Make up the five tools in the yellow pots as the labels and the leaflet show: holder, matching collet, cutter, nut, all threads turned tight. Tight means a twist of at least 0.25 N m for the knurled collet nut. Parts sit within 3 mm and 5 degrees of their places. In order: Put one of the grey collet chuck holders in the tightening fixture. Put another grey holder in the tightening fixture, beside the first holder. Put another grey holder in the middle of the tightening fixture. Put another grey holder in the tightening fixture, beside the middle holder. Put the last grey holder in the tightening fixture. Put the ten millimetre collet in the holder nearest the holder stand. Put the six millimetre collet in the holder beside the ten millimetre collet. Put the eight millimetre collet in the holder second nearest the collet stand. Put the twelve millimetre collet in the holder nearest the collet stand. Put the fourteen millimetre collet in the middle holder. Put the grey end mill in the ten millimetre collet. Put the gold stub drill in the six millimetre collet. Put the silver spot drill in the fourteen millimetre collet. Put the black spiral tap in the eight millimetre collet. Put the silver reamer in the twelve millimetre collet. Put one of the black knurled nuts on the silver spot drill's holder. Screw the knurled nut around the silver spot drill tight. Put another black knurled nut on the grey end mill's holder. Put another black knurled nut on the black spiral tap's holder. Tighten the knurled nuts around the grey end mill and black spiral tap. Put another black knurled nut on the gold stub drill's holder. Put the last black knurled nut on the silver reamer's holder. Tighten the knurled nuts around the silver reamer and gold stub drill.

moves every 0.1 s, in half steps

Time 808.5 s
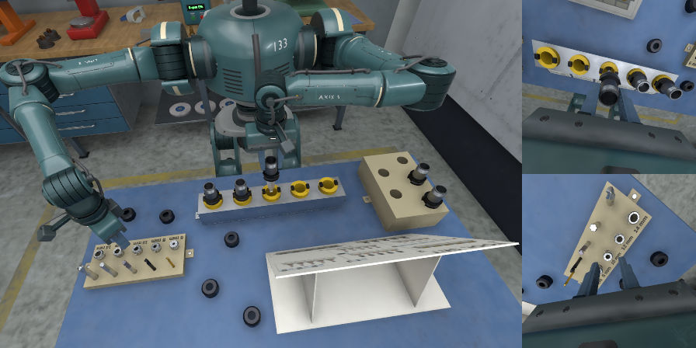C550 R408651323500600500420500560035e368577383 L502630362499600500401500486032e577575366

L500568500
L500562500
L500546500
L501528502
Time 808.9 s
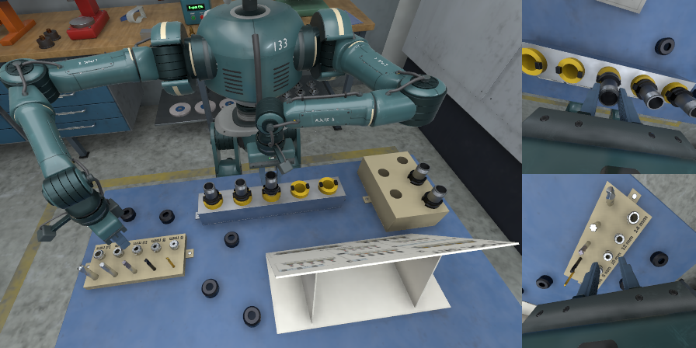C550 R408651323500600500420500560035e368577384 L502643363500600500401500487032e577582366

L500518500
L502516499
L499508498
hold
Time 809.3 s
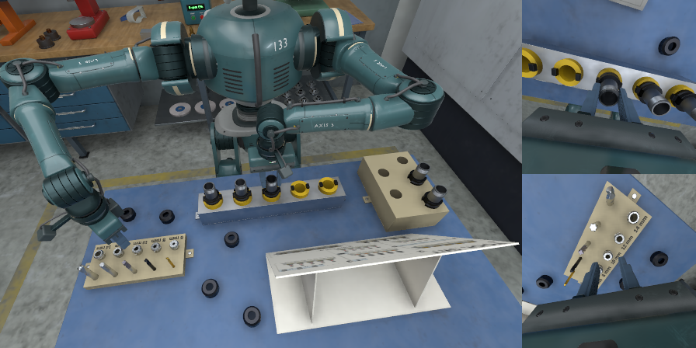C550 R408650323500600500420500560035e368577383 L502646363500600501401500487032e577584366

hold
hold
hold
L500496500500500500500
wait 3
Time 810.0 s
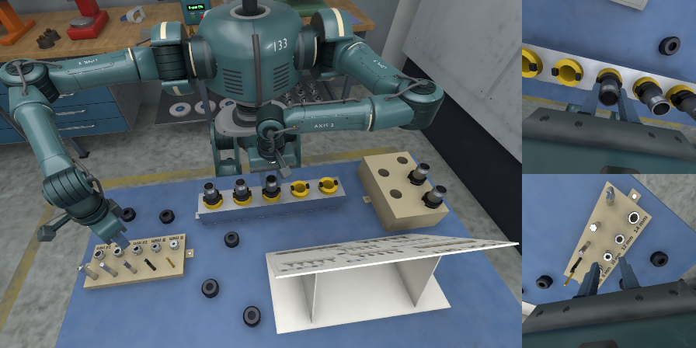C550 R408651323500600500420500560035e368577383 L502646363500600501401500487032e577584366

L500500500500500500514
hold
hold
hold
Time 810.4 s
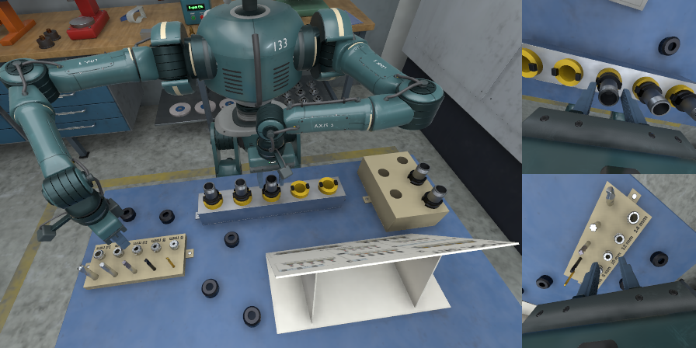C550 R408651323500600500420500560035e368577383 L502646363500600501401500487046e577584366

L500492500
L500470500497500499500
L511448501
L537436502500500500500
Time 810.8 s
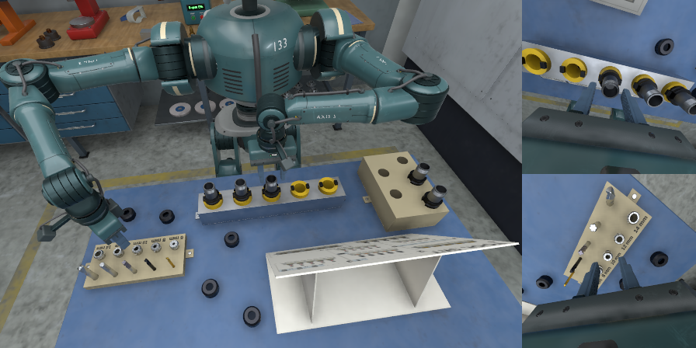C550 R408651323500600500420500560035e368577383 L504639363500600500401500487046e578581366

L568440507
L591462507
L602484510
L607498510
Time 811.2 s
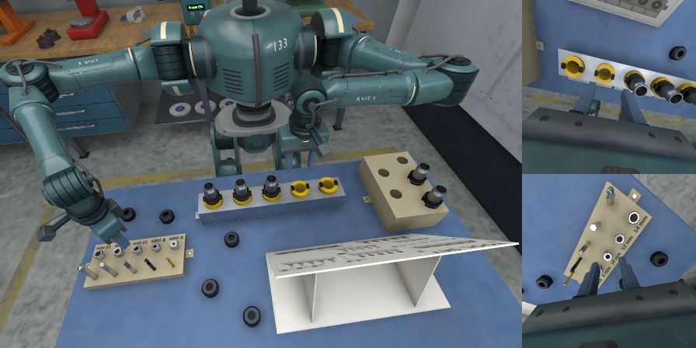C550 R408651323500600500420500560035e368577383 L524632364500600500401500487046e595578376

L607502510e589502582
L606506509
L606506509
L607506510502500499500
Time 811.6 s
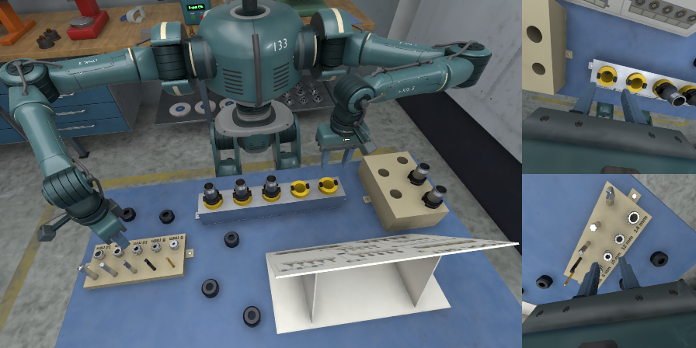C550 R408651323500600500420500560035e368577384 L546633366500600500401500487046e613580395

L607504510
L609506510
L607506510
L604504509
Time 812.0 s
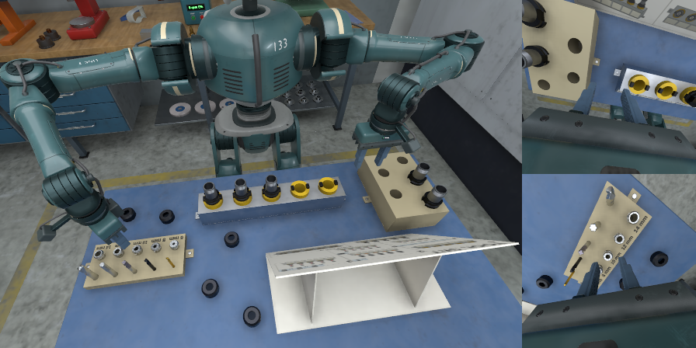C550 R408651323500600500420500560035e368577384 L567634368499600500401499487046e623583418

L606504509
L602506508
L594506509
L589506508500500500500
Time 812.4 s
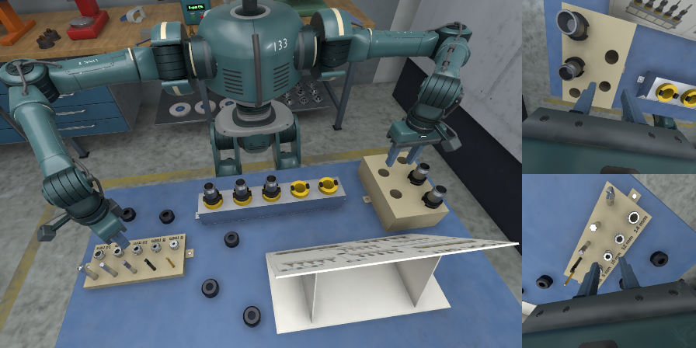C550 R408651323500600500420500560035e368577384 L591635370500600500401500487046e626584435

L585508507
L582510506
L571518505
L550534504
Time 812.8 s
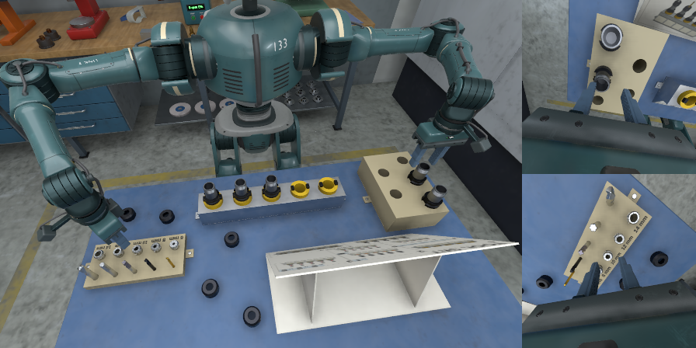C550 R408651323500600500420500560035e368577384 L607638372499600500401499487046e625585444

L528544503
L511544501
L502534499
L498518501
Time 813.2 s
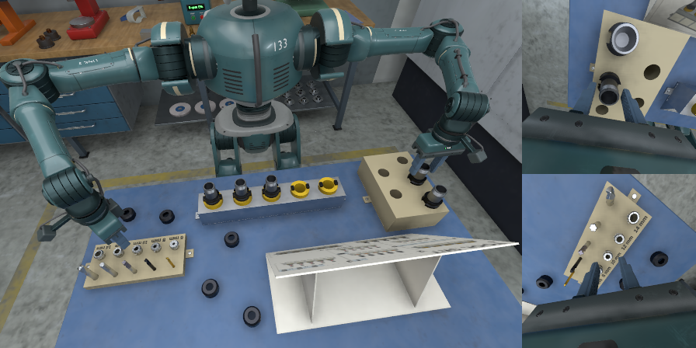C550 R408651323500600500420500560035e368577384 L610647372500600500401500487046e625585445

hold
L500500500
hold
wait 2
L500500500500500500475
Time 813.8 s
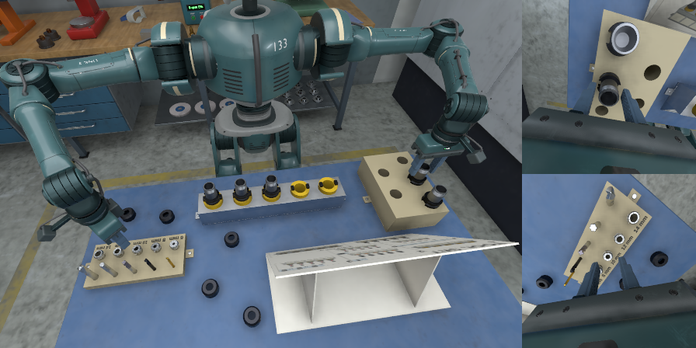C550 R408651323500600500420500560035e368577384 L610647372500600500401500487046e625586445

hold
hold
hold
hold
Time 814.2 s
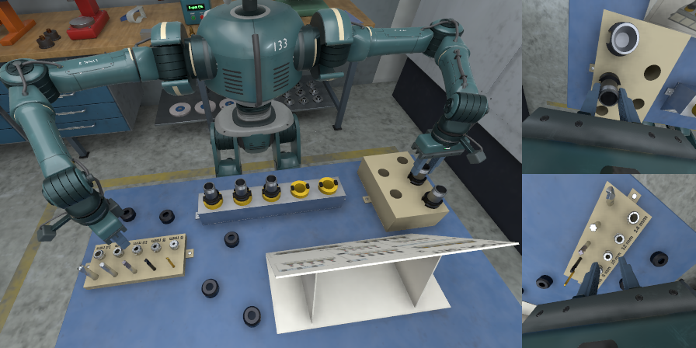C550 R408651323500600500420500560035e368577383 L610647372500600500401500487032e625586445

hold
L500490500
L500464500
L500434500
L498410501
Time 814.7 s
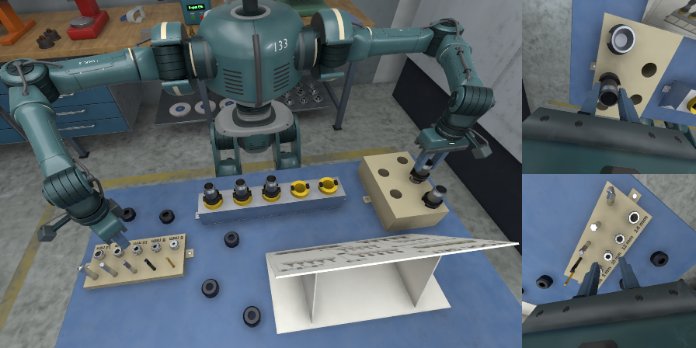C550 R409651323500600500420500560035e368577383 L610640372500600500401500487032e625585445

L489408499
L471416495
L446432495
L420456493
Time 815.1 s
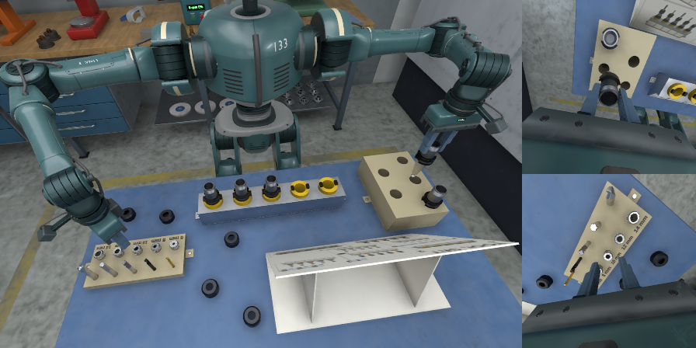C550 R409651323500600500420500560035e368577384 L604623371500600500401500486032e626584441

Re501500502 L403476493e500486449
L396486491e497482442
L391490490e493480430
L389494491
